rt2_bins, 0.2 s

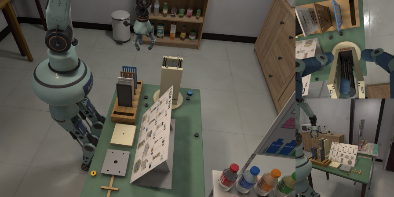R 387 108 366, 0 -1 -100, 62 78 0, 54, tips 0 -29 147, 33 19 146, -33 19 147. Base. Camera 542 -928 1041, -8 69 -72, 99 14 3

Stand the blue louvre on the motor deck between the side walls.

0 109 125 120 130 128 191 159 128 128 128 128 128 128 128 128 128 128 128 128
